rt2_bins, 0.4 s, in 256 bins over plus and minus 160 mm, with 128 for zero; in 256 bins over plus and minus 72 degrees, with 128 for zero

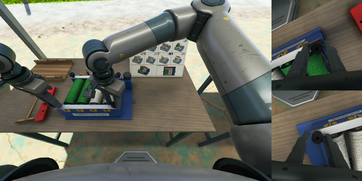R 373 108 146, 0 0 -100, 43 90 0, 40. L 372 394 143, 0 0 -100, 30 95 0, 37. Base. Head 0 52. Camera 129 3 566, 61 0 -79, 0 -100 0

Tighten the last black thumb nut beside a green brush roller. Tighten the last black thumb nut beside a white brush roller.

0 128 94 162 128 128 157 176 128 128 128 129 128 209 182 128 128 128 128 128
